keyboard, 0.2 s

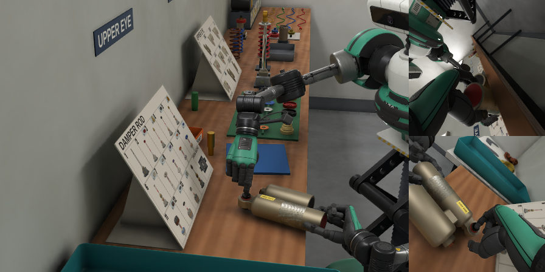R 113 709 1285, -1 100 0, -21 -1 -98, 16, tips 15 25 124, 15 68 125, 6 43 74, -10 40 66, -21 39 60. L 268 736 1168, -85 0 53, -53 -3 -85, 49, tips 15 -14 124, 24 -78 125, 6 -77 126, -10 -43 56, -22 -42 51. Base. Camera 767, 0 40 92, 100 0 0

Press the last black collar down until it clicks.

R> d1 f6 L> x15
